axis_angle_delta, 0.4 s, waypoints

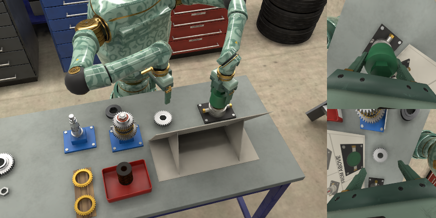R 418 -163 185, 1 0 -100, -99 12 0, 90. L 549 65 111, -1 0 -100, 100 -7 -1, 77. Base. Camera 1036 -706 1105, -46 42 -78, 66 75 1

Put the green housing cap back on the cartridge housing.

right position: 0.0 0.0 0.0; rotation: 0.99 -0.12 -0.04 0.4
left position: 0.0 0.0 -2.2; rotation: 0.00 -0.28 0.96 1.3; gripper: 6.7
base: 0.0 0.0 0.0
